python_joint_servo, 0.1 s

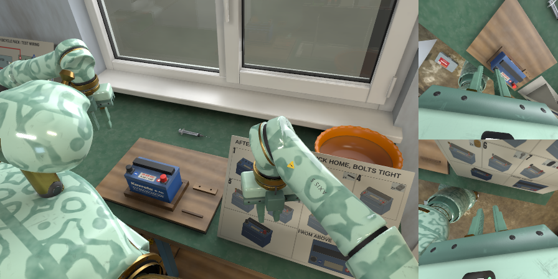R joints 129 64 -91 129 -112 123 -16, 401 -263 228, 0 -1 -100, 63 -77 1, 21. L joints 127 65 -80 129 -114 135 61, 384 270 265, 1 0 -100, 70 -72 1, 24. Torso joints 198. Base. Camera 56 -415 772, 57 49 -66, 60 -80 -8
right.servo_j([2.254, 1.117, -1.596, 2.247, -1.955, 2.150, -0.277])
right.gripper.move(0.021)
left.servo_j([2.215, 1.138, -1.399, 2.243, -1.996, 2.363, 1.073])
left.gripper.move(0.024)
torso.move(0.198)
base.move(0.000, 0.000, 0.000)

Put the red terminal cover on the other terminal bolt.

finish()
